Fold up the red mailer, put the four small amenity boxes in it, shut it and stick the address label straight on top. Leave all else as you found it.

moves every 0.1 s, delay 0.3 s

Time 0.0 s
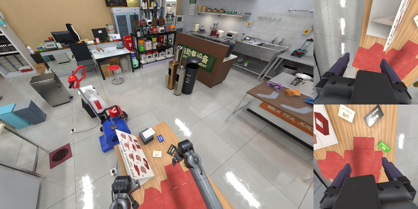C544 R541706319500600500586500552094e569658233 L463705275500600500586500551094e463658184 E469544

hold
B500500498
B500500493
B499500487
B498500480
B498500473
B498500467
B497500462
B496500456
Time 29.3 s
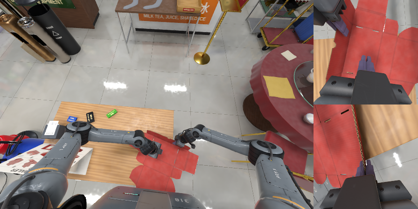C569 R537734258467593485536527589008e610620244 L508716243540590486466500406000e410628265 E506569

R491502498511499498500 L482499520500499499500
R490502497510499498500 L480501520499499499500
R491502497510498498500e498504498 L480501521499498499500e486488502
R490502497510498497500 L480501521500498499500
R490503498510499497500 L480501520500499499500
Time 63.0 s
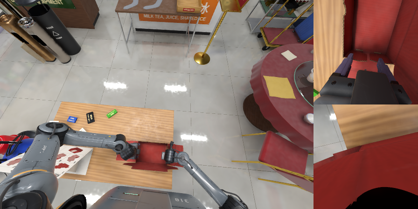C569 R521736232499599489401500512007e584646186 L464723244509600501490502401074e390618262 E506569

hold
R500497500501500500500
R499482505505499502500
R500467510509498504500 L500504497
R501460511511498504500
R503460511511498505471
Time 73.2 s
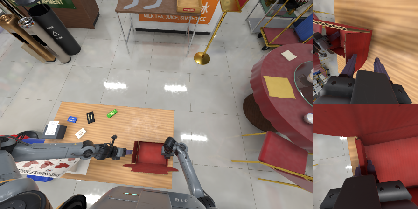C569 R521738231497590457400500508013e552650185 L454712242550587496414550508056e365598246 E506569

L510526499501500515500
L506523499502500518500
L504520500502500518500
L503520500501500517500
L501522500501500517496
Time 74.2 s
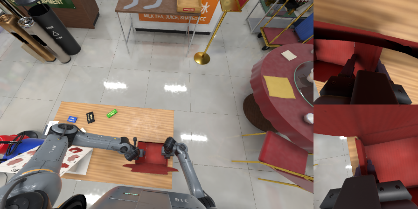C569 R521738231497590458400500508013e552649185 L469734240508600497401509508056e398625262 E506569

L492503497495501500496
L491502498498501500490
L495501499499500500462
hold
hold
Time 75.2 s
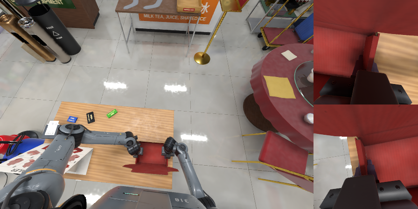C569 R521738231497591458400500507013e553649185 L465739238501598481400502508018e402627262 E506569

L503506492487501501500
L503506493489501501500
hold
hold
L503506495494501500510
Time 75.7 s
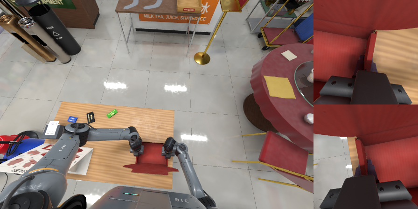C569 R521738231498591458400501507013e553650185 L464739236497593464400500508014e408629264 E506569

L503506495494501500503
hold
L503507495
hold
L502503497
L502498497495501501500
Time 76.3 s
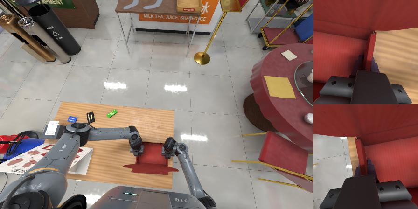C569 R521738231498591458400501507013e553650185 L464739236497592461400500508024e408629264 E506569

L502498497
hold
hold
R499500499499501500534 L502501499498501500530
hold
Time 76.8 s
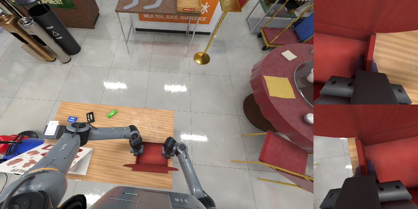C569 R521738231497590457400500507013e552649185 L464738235497591458400500508017e409629264 E506569

R499500500 L502501499
L502501499499500500500
hold
hold
hold
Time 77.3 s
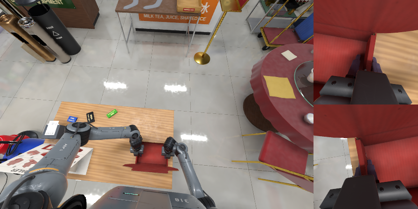C569 R521738231497590457400501507013e552649185 L464738235497590457400500509034e409629264 E506569

hold
R500498499501499500500 L499498499502500500500
R500494498505499500500 L499494498505498500500e490494500
R500491499508499500500 L498490498507498500500
R501488502509499499500 L499487501506499499500
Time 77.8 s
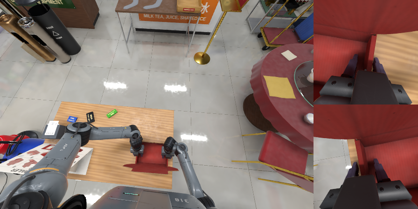C569 R521738231497590457400500508047e552649185 L464738235496590457400500508047e410629264 E506569

R501486505510500499500 L500486502505500499500
R500485505510500500500 L500485503504500500500
R501483505512500499495 L500481502505500500495
R501479507516500499500 L500473504509500499500
R503473508518500501500e562490505 L494466508511500499540
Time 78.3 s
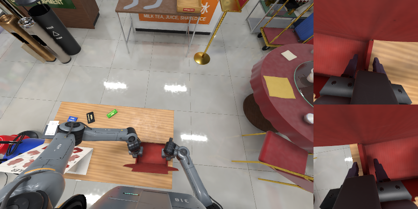C569 R521732232498596473400500507047e561648179 L464732235498595467400500506047e404626264 E506569

R505468508517500504500e564484511 L482464513511499500500
R506465506513501508500e549481499 L469471519509498500500
R510463506508503513500e515483468 L461483525506497500500
R511468504502504514500e479493454 L460493524504497501500
R512480501497506511500e450503464 L466497520503497501500
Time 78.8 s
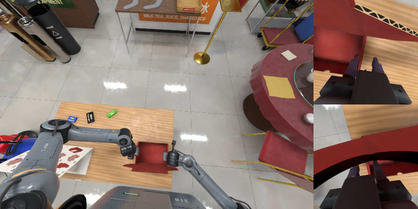C569 R523717236496600503400495506042e589643180 L459715240499599485400500505042e393618265 E506569

R513488501495507508500e451509485 L471498520502497500500
R512492499494507507500e495509515 L473499519502497500500
R511494499493506506500e545501538 L475500518502498500500
R513495498492506504500e551495536 L478501518502498500500
R512495498493506505500e533492524 L477501516502497501500
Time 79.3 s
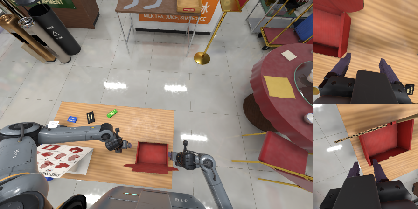C569 R528703238474597505405474517042e580641165 L439711252499600491400499499087e376604259 E506569

R510493498492508507500e530490518 L469502518502496501500
R513490499490510508500e535485518 L463503525503496500500
R515488501489511510500e537479516 L459503529504495500500
R515487500489511511500e536476512 L456503529504495501500
R514487498489511510500e534474509 L456504529504495501500
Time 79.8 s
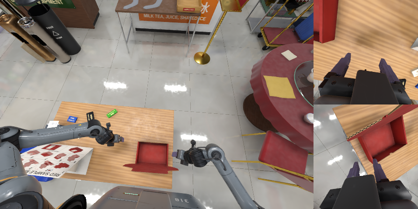C569 R534699237464593496412467534042e601638180 L424712262499600495400499493087e368596253 E506569

R512487498489511510500e529474505 L457504529504495500500
R510487496489511510500e520479498 L457504529504495500500
R508487494489511510500 L456504529504494501500
R507487494489511510500 L456503529504494501500
R506487493490511510500 L456503529504495501500
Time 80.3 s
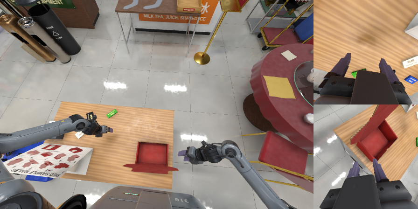C569 R541692236447584488427462557042e620624186 L402714277498600502401499485087e362589246 E506569

R504487491490511510500 L457504529503495501500
R503486490489511510500 L457504529504495501500
R502486490489511510500 L457503530504495501500
R500487488489511510500 L457504528504495501500
R499486487489511510500 L457504529504494501500e509507513
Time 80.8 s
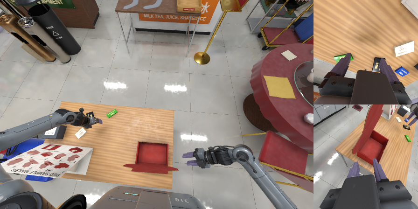C569 R545684232427567485451465580042e625616180 L375716295496600509404499473087e361588245 E506569

R498486486490511510500 L456504528504494501500
R497486486490512511500 L468502523
R496486485489512511500 L487501508501499500500
R497486485489511510500e489494475
R497486485489511510500 L500500499
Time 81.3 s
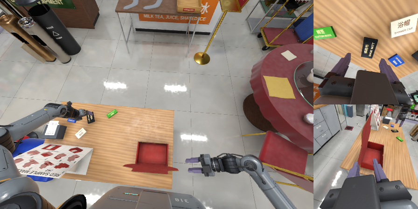C569 R545677226415551490474475593042e625610169 L353718310494599515407500464087e365592251 E506569

R497486485489511510500
R497486486490511510500
R498490490493508507500
R499496496497503503500
hold
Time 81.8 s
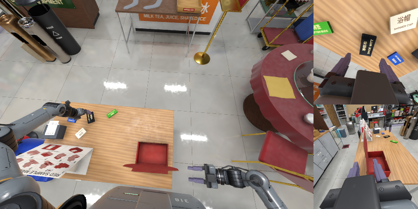C569 R543668216405530503501495600042e619605155 L350718312494599516407500463087e366593252 E506569

hold
L500503500500500500497
L499518500
L499534500500501501500
L501539499
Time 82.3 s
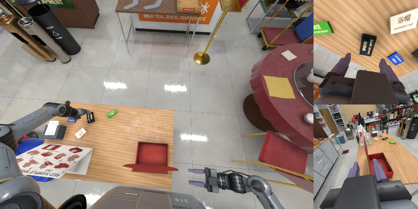C569 R543666215404526506506500600042e617603150 L350718312494599516407500463087e366593252 E506569

L500535499
L499531499
L499526500
L500515500
L500504500
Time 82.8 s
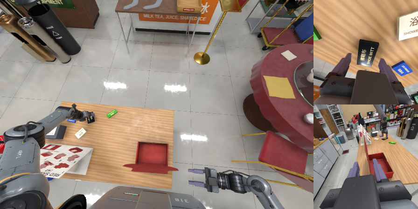C569 R543666215404526506506500600042e617603150 L349736312494599516407500464084e377607258 E506569

hold
L499500500500501500460
L501500500500501500460
L501500500500500500460
L499500500500499500462
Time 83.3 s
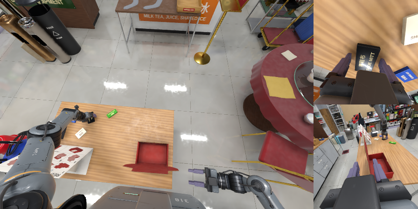C569 R543666215404526506506500600042e617603150 L349741312493598516407500464084e386616260 E506569

L500500500
hold
L500498500
L500488500
L499476500
